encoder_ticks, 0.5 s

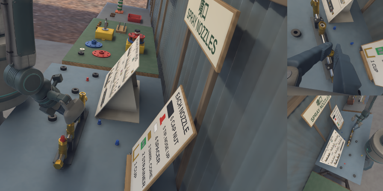R joints 65 55 122 76 42 -8, 341 -283 941, 53 39 -75, 70 -70 14, 10. Torso joints 373. Base. Camera 317 -1025 1460, 29 83 -48, 96 -24 16
2784,2671,3435,2911,2522,1962,10,373,0,0,2048

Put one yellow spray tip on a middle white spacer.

2784,2680,3433,2919,2520,1952,7,373,0,0,2048
